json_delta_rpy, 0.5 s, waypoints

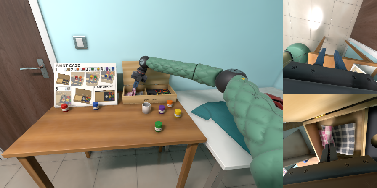R 954 -168 880, 6 38 -92, -14 -91 -39, 4. L 741 564 962, 0 1 -100, 98 -19 0, 29. Base. Camera 151 -20 1244, 86 -22 -46, -24 -97 0

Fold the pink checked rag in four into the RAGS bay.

{"right": {"position": {"x": -7.6, "y": -47.3, "z": -43.2}, "rotation": {"roll": 8.0, "pitch": -1.2, "yaw": -0.2}, "grip": 0.04}, "left": {"position": {"x": -0.5, "y": 0.0, "z": 0.5}}, "base": {"forward": 0.0, "left": -0.1, "turn_left": 0.0}}
